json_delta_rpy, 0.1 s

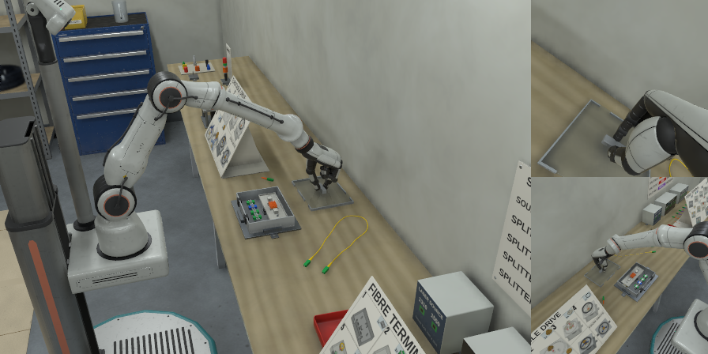R 759 91 34, -1 6 -100, 100 2 -1, 1, tips 21 49 176, 23 80 178, 9 62 92, -14 59 81, -31 59 74. Base. Camera 189 -1406 952, 21 85 -48, 97 -25 -4

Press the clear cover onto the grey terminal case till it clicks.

{"arm": {"position": {"x": -1.8, "y": -0.9, "z": 9.2}, "grip": 0.00}}
